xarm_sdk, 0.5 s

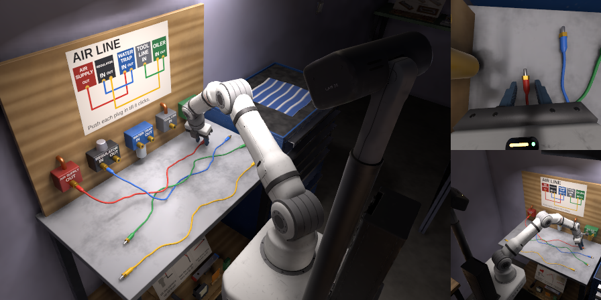R 678 -353 15, 5 -35 -94, -99 -14 0, 37. Base. Camera -149 662 975, 45 -65 -61, -80 -60 5
arm.set_servo_cartesian([677.9, -352.9, 14.7, -180.0, -20.5, -81.8])
arm.set_gripper_position(290)
base.move(0.0, 0.0, 0.0)

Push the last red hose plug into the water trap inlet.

arm.set_servo_cartesian([677.4, -353.1, 12.5, -180.0, -20.0, -81.8])
arm.set_gripper_position(4)
